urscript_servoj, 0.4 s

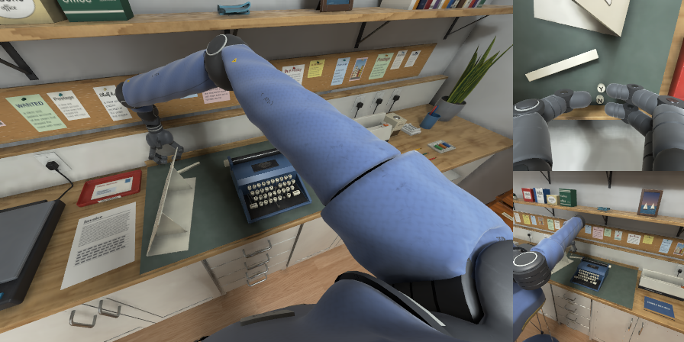R joints 101 -7 -123 56 -67 27 69, 927 149 70, 0 -1 -100, 6 100 -1, 20, tips 0 -22 158, 15 20 160, -15 20 160. Torso joints 665. Base. Head -20 45. Camera 135 -29 683, 66 -24 -71, -34 -94 0
servoj([1.7627, -0.1159, -2.1464, 0.9825, -1.1634, 0.4742, 1.1995])
rq_move(222)
set_thumb([0.000, -0.022, 0.158])
set_index([0.015, 0.020, 0.160])
set_middle([-0.015, 0.020, 0.160])
set_torso([0.665])
set_base([0.000, 0.000, 0.0000])
set_head([-0.3481, 0.7846])

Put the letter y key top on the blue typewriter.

servoj([1.7622, -0.1213, -2.1565, 0.9722, -1.1495, 0.4931, 1.1746])
set_thumb([0.000, -0.022, 0.159])
set_base([0.000, 0.000, -0.0002])
set_head([-0.3467, 0.7843])
